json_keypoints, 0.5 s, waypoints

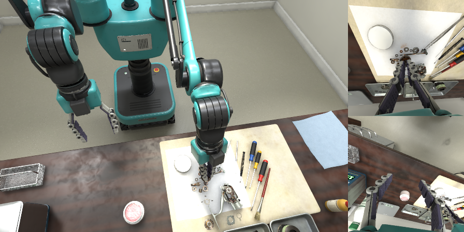R 709 -125 944, 25 3 -97, -16 99 -1, 76. L 862 177 861, 31 8 -95, -25 97 0, 7. Camera 960 29 1436, -48 13 -87, 18 98 4
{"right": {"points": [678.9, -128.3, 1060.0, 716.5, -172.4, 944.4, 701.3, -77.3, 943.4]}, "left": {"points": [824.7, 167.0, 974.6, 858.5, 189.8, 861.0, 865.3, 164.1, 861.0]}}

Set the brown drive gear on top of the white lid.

{"right": {"points": [678.8, -128.5, 1060.1, 716.4, -172.5, 944.5, 701.2, -77.4, 943.5]}, "left": {"points": [776.1, 115.4, 981.2, 810.8, 135.2, 867.6, 815.9, 115.8, 867.6]}}
